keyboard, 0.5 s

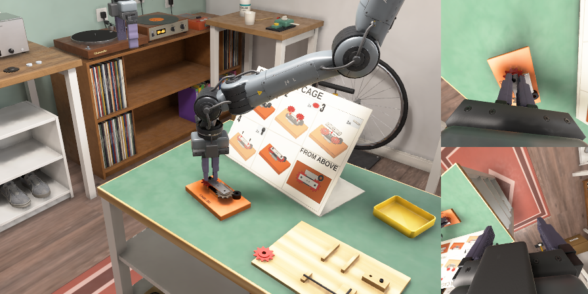R -291 364 1345, 0 100 0, -51 0 86, 94. L -25 635 988, 1 100 0, 99 0 14, 14. Base. Camera 1539, 0 49 87, 100 0 0

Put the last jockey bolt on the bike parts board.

L> a1 w1 e58 x1
